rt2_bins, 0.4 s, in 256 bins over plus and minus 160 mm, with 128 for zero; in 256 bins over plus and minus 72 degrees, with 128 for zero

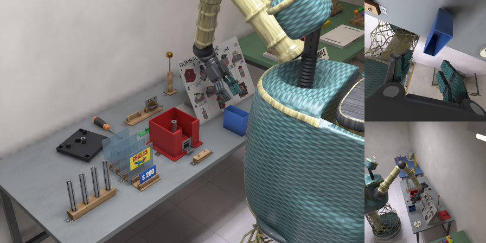R 487 -372 184, -68 6 -73, -8 -100 -1, 70. Base. Camera -340 1161 1191, 48 -68 -55, -82 -58 0

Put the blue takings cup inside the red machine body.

0 126 119 119 128 131 122 97 128 128 128
